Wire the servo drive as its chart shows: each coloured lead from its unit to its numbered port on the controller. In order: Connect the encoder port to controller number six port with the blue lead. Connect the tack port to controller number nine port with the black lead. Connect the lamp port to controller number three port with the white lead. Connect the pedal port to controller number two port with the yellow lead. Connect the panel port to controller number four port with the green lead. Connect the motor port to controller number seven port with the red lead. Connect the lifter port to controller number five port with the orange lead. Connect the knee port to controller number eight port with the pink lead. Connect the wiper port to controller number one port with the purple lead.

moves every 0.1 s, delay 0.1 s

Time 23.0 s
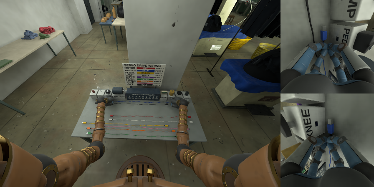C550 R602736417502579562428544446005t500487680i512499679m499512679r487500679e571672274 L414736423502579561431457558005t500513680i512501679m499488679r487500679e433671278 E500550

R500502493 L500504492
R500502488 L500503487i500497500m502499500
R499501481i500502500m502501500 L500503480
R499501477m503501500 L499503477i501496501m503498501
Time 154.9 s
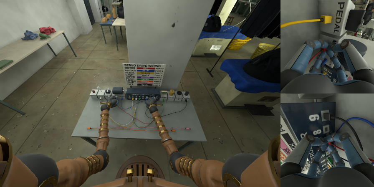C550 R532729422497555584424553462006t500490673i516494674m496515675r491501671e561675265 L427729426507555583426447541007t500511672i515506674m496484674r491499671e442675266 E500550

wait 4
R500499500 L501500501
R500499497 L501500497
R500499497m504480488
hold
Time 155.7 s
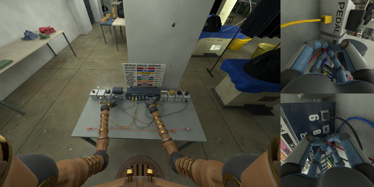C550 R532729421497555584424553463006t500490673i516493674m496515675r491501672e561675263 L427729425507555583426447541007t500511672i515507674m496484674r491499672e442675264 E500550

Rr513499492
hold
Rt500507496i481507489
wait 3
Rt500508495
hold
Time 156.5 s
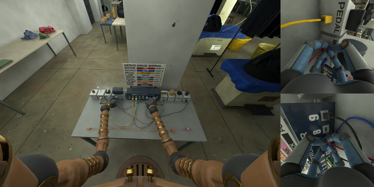C550 R532729421497554584424553463006t500490673i516493675m495515675r491501672e561675262 L427729424507554584426447541007t500511673i515507674m496484675r491499672e442675263 E500550

hold
Rm505480487
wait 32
R500499500i481504488m504480487 L500499500i481496489m504518489
R501499501t500504498i485504492m504484491r509499495 L500499502t500497498i486496492m504513492r507501495
R501499499t500494502i498504499m504498498r496499502 L500499500t500507503i499496499m504501499r495501502
R500499496t500485505i509504503m504510503r484499506 L500499497t500514506i510493504m504491504r484501507
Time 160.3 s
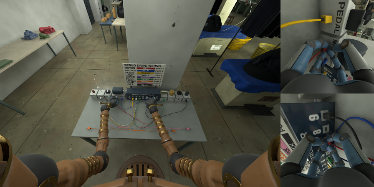C550 R532729421497555584424553463006t500489673i516493675m495515675r491501672e561675262 L427729424507555584426447541007t500512673i515507675m496484675r491499672e442675264 E500550

R500498491t500485505i512504504m504512503r482499506 L500498491t500514506i512492504m504488504r483500507
R500496484t500492504i509505504m505510504r489500505 L500496484i512495504m505489504
R500489474t500493501i509505502m504513503r492500502 L500487476t500507501i511495502m502491502r492500502
R500481468500501500500t500496500i504503501m503511502 L499480469500499500500i505498501m501496501
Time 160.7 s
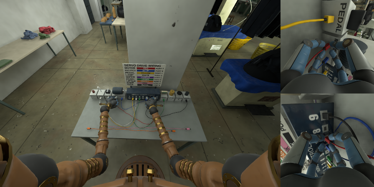C550 R532728417497555584424553463030t500475679i526497679m499524678r475500678e561676258 L427729420507555583426447541032t500526679i526501678m500474678r475500678e442675259 E500550

R504482467499508501500i502502500m500505500 L495482468498492500500t500502500i501499500m500499500
R508487470497515502500m499499499 L491486470497485499500
R514490470496520502500m498496499 L487489471497481498500
R520491468496523502500 L483491469496478498500
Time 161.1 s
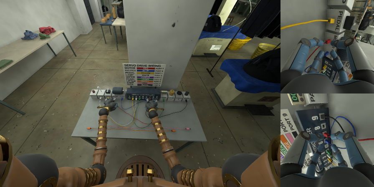C550 R534721404506557582419551470042t500471679i529500679m501532679r471500679e561677247 L425721408498557582421448534039t500529679i530499679m500470679r471500679e442677247 E500550

R523492466496524502500 L478491467496476498500
R525492465496525502500 L475491466496474498500
R527493465495526502500 L474493466495474498500
R529495466495526502500 L473494467495474498500
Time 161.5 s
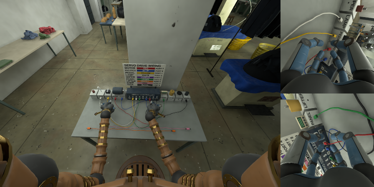C550 R544718389531562572412547497039t500471679i529500679m500529679r471500679e560677240 L415718393473562573412453507039t500529679i530500679m500471679r471500679e442677237 E500550

R529496467495526502500 L472495467495474498500
R529497467495526502500 L472496467495474498500
R530498466494526502500 L472497467494474498500
R531499466494526503500 L472498467494474498500
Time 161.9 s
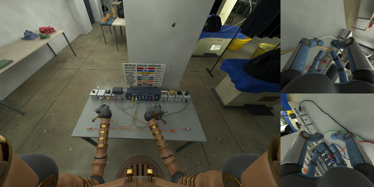C550 R557716373552568552414544528039t500471679i529500679m500529679r471500679e560677240 L402717377451569554413457476039t500529679i530500679m500471679r471500679e443676235 E500550

R531501467495526503500 L471500467494474498500
R530502467494526502500 L471502467494474498500
R529503468494525502500 L472503469494475498500
R527505470495523502500 L475504471495476498500
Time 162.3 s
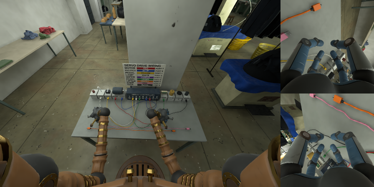C550 R571717357563574524428543555039t500471679i529500679m500529679r471500679e560677242 L389717362438574527426457449039t500529679i530500679m500471679r471500679e443677240 E500550

R523506475496520502500 L479504475496480499500
R516504482497514501500 L485504482497486499500
R510503489497509500500 L491503489497491499500
hold
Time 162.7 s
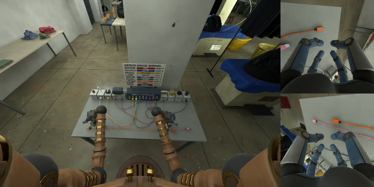C550 R580719346564577504444544570039t500471679i529500679m500529679r471500679e560677243 L381719351436576506441455433039t500529679i530500679m500471679r471500679e443677245 E500550

hold
hold
hold
R505507483 L493507485500501500500
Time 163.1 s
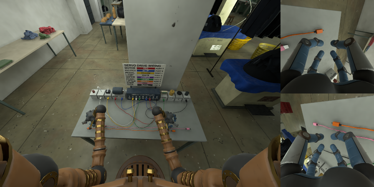C550 R582720344564576498447546572039t500471679i529500679m500529679r471500679e560677245 L379720349436577501444454431039t500529679i530500679m500471679r471500679e442677246 E500550

R510516469 L487516472500502501500
R510522468501500501500 L487522472501502501500
R507524476e493498475 L491524480501502500500
R504521488 L496521490
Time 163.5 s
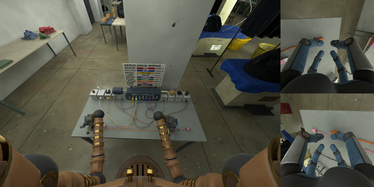C550 R585726335564577499447545572039t500471679i529500679m500529679r471500679e559676234 L375726341436576502443454432039t500529679i530500679m500471679r471500679e443677237 E500550

R502515497 L499516497
R500510500 L500510500
R500507500t500503500i496500499m500498500r503500500 L501506500t500497500i497500500m500504500r503500500
R500505499t500508500i491500499m500492500r508500500 L501504499t500491500i491500500m500509500r509500500
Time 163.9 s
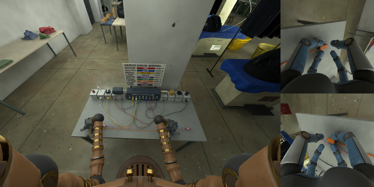C550 R586733332564577499447545572039t500471679i529500679m500529679r471500679e558676230 L374734338436577503442454432039t500529679i530500679m500471679r471500679e443676235 E500550

R500503498t500512500i489500500m500489500r511500500 L501503498t500493500i493500500m500506500r506500500
R500502498t500502499i496500499m500496499r504500498 Lt500496498i494500497m500506497r507500497
Rt500503498i493500496m500493496r507500496 Lt500495496i490500494m500510494r510500494
Rt500504496i489501493m501489493r510500494 Lt500492495i487500492m501514492r514500492
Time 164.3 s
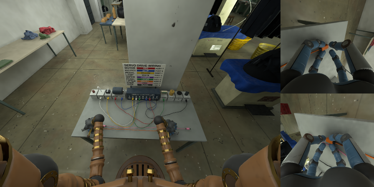C550 R586735332564577499447545572023t500480679i522499679m499523679r480500679e558676231 L374735338436577503442454432025t500522679i523500679m499477679r478500679e443676235 E500550

R501498500t500507496i487501493m501488493r511500494 L500498500i488499494r510500495
R500494499i489502494r507500496 L501494500m503510495
R500489499i491503495 L501489499t500499500i491496496
R499483499 L502482499
